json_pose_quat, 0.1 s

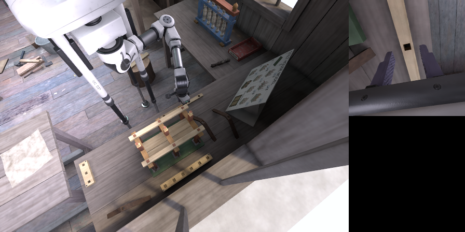R 497 191 48, -1 0 -100, -98 17 1, 44. Base. Camera 895 -154 956, -36 25 -90, 66 75 -6
{"arm": {"position": [0.497, 0.191, 0.048], "rotation": [0.002, 0.643, -0.766, -0.002], "gripper": 0.044}, "base": [0.000, 0.000, 0.000]}

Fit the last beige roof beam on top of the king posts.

{"arm": {"position": [0.497, 0.190, 0.021], "rotation": [0.001, 0.643, -0.766, -0.002]}}
